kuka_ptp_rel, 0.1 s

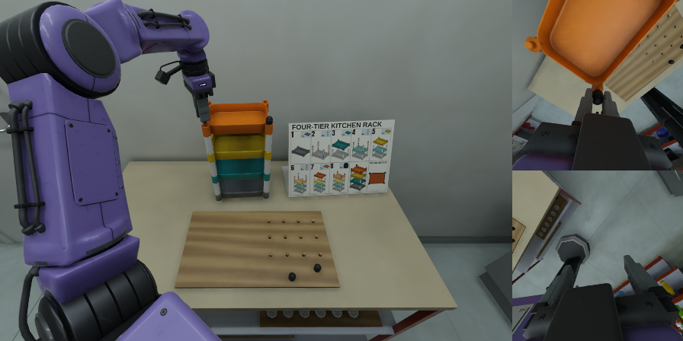R joints 165 -15 -52 100 52 -99 -23, 372 -454 475, 0 0 -100, 0 -100 0, 94. L joints 156 28 -19 71 11 -92 -20, 493 539 391, 0 0 -100, -37 -93 0, 21. Torso joints 833. Base. Head 38 44. Camera 115 50 734, 57 44 -69, 61 -79 0

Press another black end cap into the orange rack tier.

L: PTP_REL {A1 -0.13, A2 0.15, A3 -0.10, A4 0.60, A5 -0.46, A6 1.00, A7 -0.36}
L: GRIP(0.0)
